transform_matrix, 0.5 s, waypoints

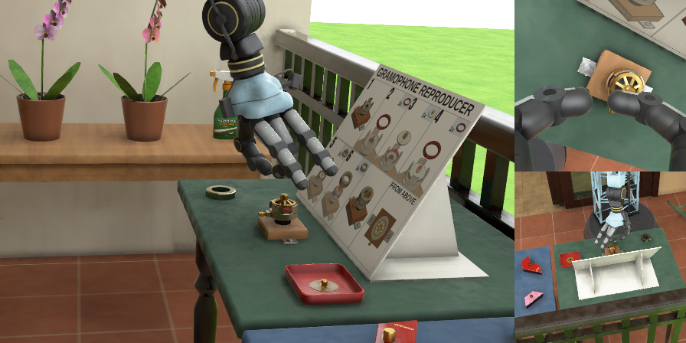R 601 -289 93, 27 -9 -96, 16 -98 14, 13, tips 0 -19 158, 30 123 158, 0 17 161, -30 122 158. Camera -1 -1462 453, 42 87 -26, 90 -42 5
matrix: 0.951 0.155 0.269 0.601 0.185 -0.978 -0.091 -0.289 0.249 0.136 -0.959 0.093; gripper: 0.013; thumb: 0.000 -0.019 0.158; index: 0.030 0.123 0.158; middle: 0.000 0.017 0.161; ring: -0.030 0.122 0.158

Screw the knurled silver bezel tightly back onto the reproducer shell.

matrix: 0.907 0.348 0.238 0.597 0.374 -0.924 -0.076 -0.265 0.194 0.158 -0.968 0.100; index: 0.030 0.124 0.157; ring: -0.030 0.124 0.157
